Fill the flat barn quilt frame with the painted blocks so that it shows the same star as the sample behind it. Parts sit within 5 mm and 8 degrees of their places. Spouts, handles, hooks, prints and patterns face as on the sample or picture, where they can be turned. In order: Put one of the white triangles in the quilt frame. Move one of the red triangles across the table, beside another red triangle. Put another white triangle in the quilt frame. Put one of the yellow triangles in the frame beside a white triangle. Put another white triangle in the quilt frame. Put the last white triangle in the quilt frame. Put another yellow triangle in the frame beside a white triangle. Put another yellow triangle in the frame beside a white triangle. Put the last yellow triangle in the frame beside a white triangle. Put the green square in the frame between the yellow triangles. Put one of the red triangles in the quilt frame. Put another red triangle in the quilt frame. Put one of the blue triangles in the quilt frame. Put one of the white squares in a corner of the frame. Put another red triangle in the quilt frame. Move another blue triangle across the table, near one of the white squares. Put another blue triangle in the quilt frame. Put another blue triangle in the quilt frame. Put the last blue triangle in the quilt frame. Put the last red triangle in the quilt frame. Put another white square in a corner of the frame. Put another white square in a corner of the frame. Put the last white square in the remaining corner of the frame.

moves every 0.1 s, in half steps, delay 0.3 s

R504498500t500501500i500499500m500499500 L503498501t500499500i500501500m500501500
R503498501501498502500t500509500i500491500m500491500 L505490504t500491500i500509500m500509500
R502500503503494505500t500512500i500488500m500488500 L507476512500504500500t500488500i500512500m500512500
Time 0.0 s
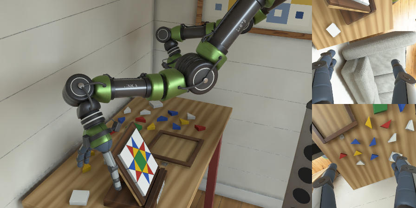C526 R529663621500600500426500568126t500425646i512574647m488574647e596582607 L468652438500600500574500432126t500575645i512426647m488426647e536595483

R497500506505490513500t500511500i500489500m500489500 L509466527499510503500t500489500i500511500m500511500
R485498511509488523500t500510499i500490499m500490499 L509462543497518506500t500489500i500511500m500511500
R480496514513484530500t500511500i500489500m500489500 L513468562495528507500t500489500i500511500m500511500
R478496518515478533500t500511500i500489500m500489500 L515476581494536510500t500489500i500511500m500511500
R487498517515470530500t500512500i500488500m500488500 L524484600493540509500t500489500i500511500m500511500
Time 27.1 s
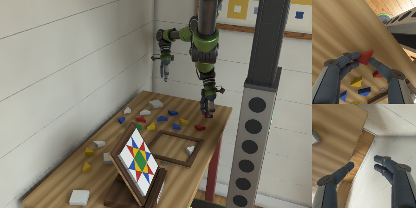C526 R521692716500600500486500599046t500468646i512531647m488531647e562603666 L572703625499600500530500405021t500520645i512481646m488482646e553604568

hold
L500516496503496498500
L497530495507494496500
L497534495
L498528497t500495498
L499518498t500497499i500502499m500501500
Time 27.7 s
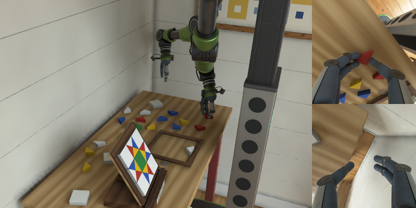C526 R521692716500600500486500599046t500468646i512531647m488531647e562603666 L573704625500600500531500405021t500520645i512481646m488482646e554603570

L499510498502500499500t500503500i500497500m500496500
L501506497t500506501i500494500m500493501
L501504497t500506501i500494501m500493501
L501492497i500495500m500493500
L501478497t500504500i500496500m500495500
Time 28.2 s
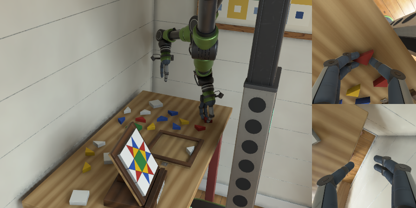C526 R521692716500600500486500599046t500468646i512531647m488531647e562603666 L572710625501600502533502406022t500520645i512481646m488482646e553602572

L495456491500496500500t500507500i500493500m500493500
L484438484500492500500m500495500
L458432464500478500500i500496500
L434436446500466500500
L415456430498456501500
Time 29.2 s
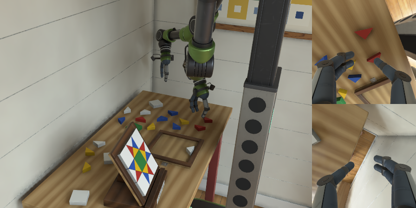C526 R521692715500600500486500599046t500468646i512531647m488531647e562603666 L559697615501600503554502416046t500532646i512469647m488469646e546612546

R496498489 L402500421499450503500
R487498478499500503500 L403500422499450503500
R476498463500500504500 L403500422499450503500
R465498449501500506500 L403500422498450501500
R457498435501500506500 L402500421498450501500
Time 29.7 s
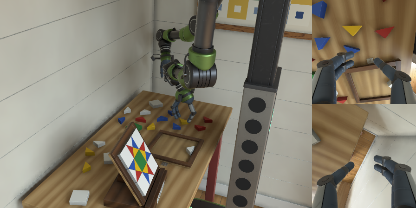C526 R521692715500600500486500599046t500468646i512531647m488531647e562603666 L538696598501600502581501441046t500532646i512469647m488469646e545614528

R452498426501500506500 L402500421498450501500
R448498424501500509500 L402500421499452503500
R447500422501500509500 L402500421499452503500
R447502422501500509500 L402500421498450501500
R446502420501500509500 L402500423498450501500
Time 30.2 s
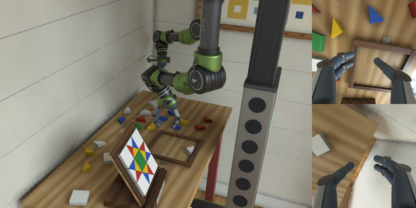C526 R514692705497600500486499599046t500468646i512531647m488531647e563606659 L518696582500600502596500473046t500532646i512469647m488469646e550613521

R446504420501500509500 L400498424498450501500
R446504423 L402498423498450501500
R447504422500500507500 L401500422498450501500
R447504422501500509500 L401500422498450501500
R447506422501500509500 L401500422498450501500
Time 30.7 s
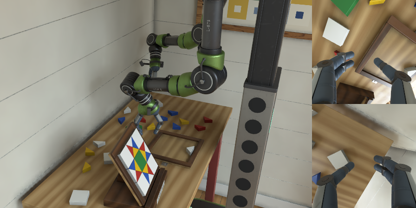C526 R502693689491600501486497599046t500468646i512531647m488531647e565609650 L498696566500600501600500509046t500532646i512469647m488469646e552613523

R447508422501500509500 L402498423498450501500
R447510422501500509500 L402498423498450501500
R447510422501500509500 L402498423497450499500
R448512424501500509500 L401498422497452499500
R448514424501500509500 L402500423497452499500
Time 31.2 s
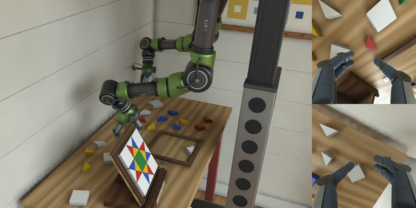C526 R491694673486599502486496599046t500468646i512531647m488531647e564610644 L477696550500600501590500544046t500532646i512469647m488469646e542614528

R449518425501500509500 L402502423498450501500
R450522427 L404506424498450501500
R457524435501500506500 L416514431498456501500
R464526447501500506500 L429522442498464501500
R477524465 L453524460500474500500
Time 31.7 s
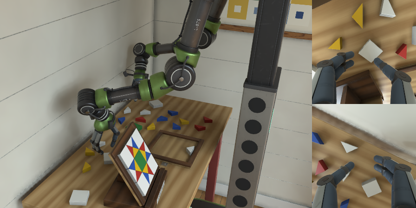C526 R480697657481598503487494599046t500468646i512531647m488531647e562610640 L456697534501600500569500572046t500532646i512469647m488469646e525611526

R488520479 L473522478
L490514492
L499506498498498501500
hold
hold
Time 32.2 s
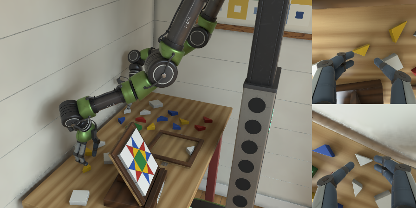C526 R472703646478597504487493599046t500468646i512531647m488531647e557608639 L443701523501600500549499587046t500532646i512469647m488469646e510606521

hold
hold
hold
R502500503 L501498502
L502498503
hold
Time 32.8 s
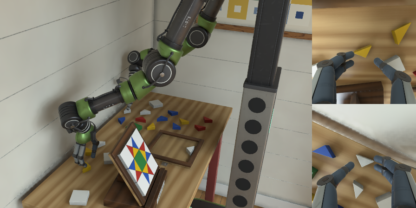C526 R472703646477597504487493599046t500468646i512531647m488531647e556608639 L442702522501600499548500588046t500532646i512469647m488469646e509606521

hold
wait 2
R505514501
R507530500499500503500
R507538500
R505536501t500505500i500495500m500495500
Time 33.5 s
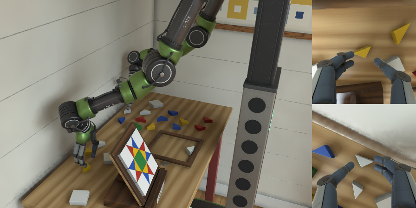C526 R472703646477597503487493599046t500468646i512531647m488531647e556608639 L442702523501600499548500587046t500532646i512469647m488469646e509606521

R503524501t500512500i500488500m500488500
R501514502t500512500i500488500m500488500
Rt500512500i500488500m500488500
R503502501t500504499i500497499m500497499
Rt500506497i500496498m500497498
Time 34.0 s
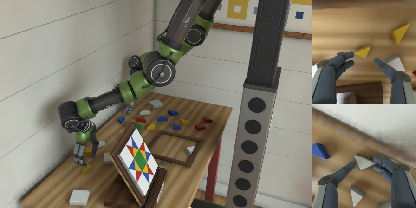C526 R473710646476597503487494599037t500473646i512527647m488527647e553607640 L442702523501600499548500587046t500532646i512469647m488469646e509606521

Rm500497498
Rt500507498i500494498m500495498
Rt500506499m500495499
hold
hold
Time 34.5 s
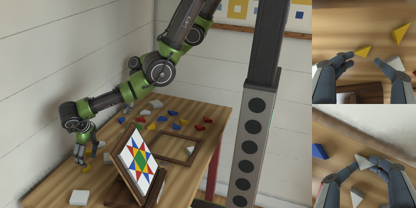C526 R472711647476597503487494599021t500481644i512520646m488518646e552606641 L442702523501600499548500587046t500532646i512469647m488469646e509606521

hold
R503498501
R503488501
R505474497
R508450486t500503499i500495499m500499500
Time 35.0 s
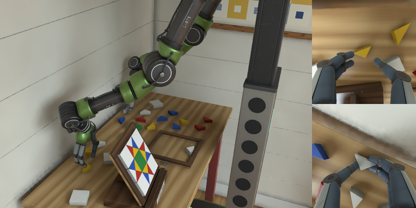C526 R472711647476597503487494599020t500482645i512520646m488518646e552606641 L442702523501600499548500587046t500532646i512469647m488469646e509606521

R518434468
R531432442
R545442415t500504499m500498500
R555462396500502500500t500505498m500497499
R559480387t500506498i500494498
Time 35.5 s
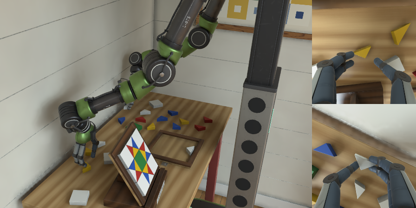C526 R474703644476597503487493599021t500481645i512520646m488518646e558609638 L442702523501600499548500587046t500532646i512469647m488469646e509606521

R561492383
R561498383
R563500382t500504499
R563500382t500505498
R563500382
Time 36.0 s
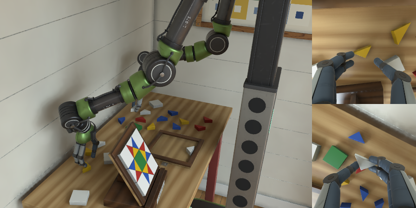C526 R485697622476597504488493599020t500481645i512520646m488517646e576613631 L442702523501600499548500587046t500532646i512469647m488469646e509606521

R561498383
R561498383t500505499
R561500383497502499500
R561504383
R559508384
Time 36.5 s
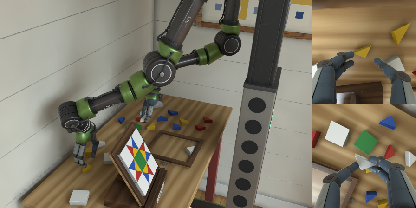C526 R498697597476597504488493599020t500481645i512520646m488517646e588614630 L442702523501600499548500587046t500532646i512469647m488469646e509606521

R554518399
R545526415
R530528445
R517524467
R510516485t500504499i500495499m500498500
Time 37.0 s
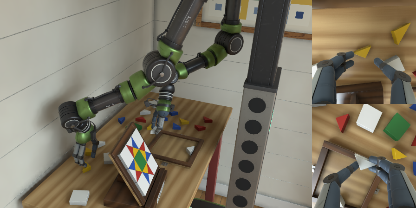C526 R510699574477597504489493599020t500481645i512519646m488517646e590613632 L442702523501600499548500587046t500532646i512469647m488469646e509606521

R506508494500500500500i500496499m500499500
hold
hold
hold
R502504503496498493500 L497506499501500502500
